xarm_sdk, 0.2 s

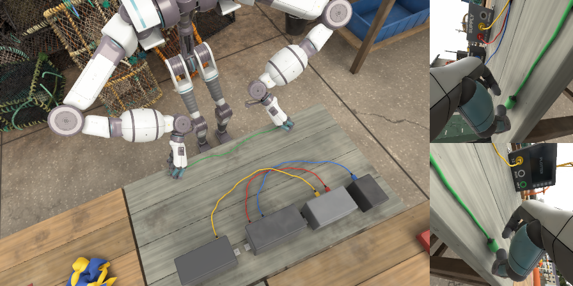R 464 -388 30, -4 -67 -74, 99 -11 4, 14, tips 24 33 133, 26 82 134, 9 55 92. L 533 249 30, 17 65 -74, -98 21 -4, 12, tips 24 -35 132, 26 -81 134, 9 -54 92. Base. Camera 1046 -313 1149, -47 14 -87, 47 87 -12
right.set_servo_cartesian([464.0, -388.4, 29.7, 177.0, 41.8, 81.9])
right.set_gripper_position(103)
right.move_thumb(24.1, 33.4, 132.6)
right.move_index(25.8, 81.8, 134.3)
right.move_middle(8.7, 54.6, 92.1)
left.set_servo_cartesian([533.1, 249.4, 30.0, -177.0, 42.1, -99.9])
left.set_gripper_position(85)
left.move_thumb(24.2, -35.4, 132.1)
left.move_index(26.0, -81.1, 133.9)
left.move_middle(8.7, -54.4, 91.8)
base.move(0.0, 0.0, 0.0)

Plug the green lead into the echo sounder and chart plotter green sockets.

right.set_servo_cartesian([463.0, -388.7, 9.7, 177.1, 41.8, 82.0])
right.set_gripper_position(101)
right.move_thumb(24.1, 33.9, 132.8)
right.move_index(25.8, 82.8, 135.3)
right.move_middle(7.9, 54.6, 92.6)
left.set_servo_cartesian([530.8, 248.2, 8.9, -176.6, 41.6, -102.2])
left.set_gripper_position(84)
left.move_thumb(24.2, -33.4, 133.1)
left.move_index(26.0, -83.1, 134.9)
left.move_middle(8.7, -54.4, 92.8)
base.move(0.1, 0.1, 0.0)
